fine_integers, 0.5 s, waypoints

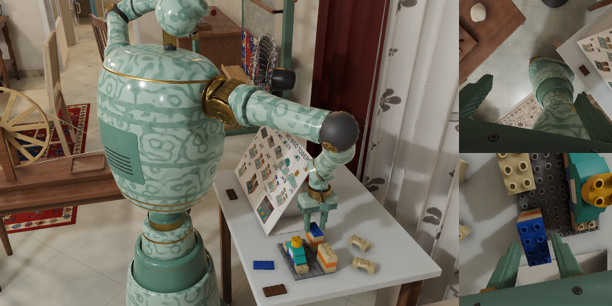R 241 -444 77, -1 0 -100, -82 57 1, 42. L 351 224 485, 1 2 -100, 1 -100 -2, 110. Base. Camera -724 -940 932, 66 58 -49, 65 -76 -1
24129,-44352,7660,14437,-27765,-62,4177,35134,22370,48522,-31263,-116,-99,11000,0,0,0

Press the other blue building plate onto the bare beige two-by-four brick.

24210,-44385,13621,14434,-27761,-119,4577,35148,22365,48496,-31259,-113,-94,11000,9,-18,1
